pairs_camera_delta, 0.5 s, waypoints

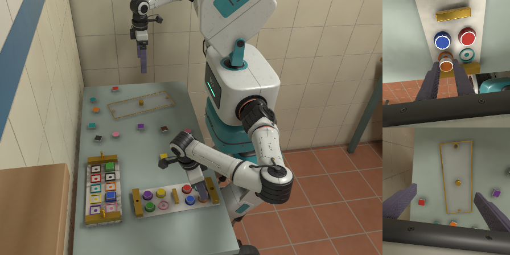R -224 -295 1597, -5 76 64, 23 64 -74, 128. L 40 227 1239, 26 68 68, -24 -64 73, 29. Base. Camera 1014, 5 -76 -64

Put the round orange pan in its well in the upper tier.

R: position x=+0 y=+0 z=+0 | L: position x=+0 y=+8 z=+8 rotation rx=+0.0 ry=-0.1 rz=+0.0 grip=-8 | base forward=+0 left=+0 turn_left=+0.0
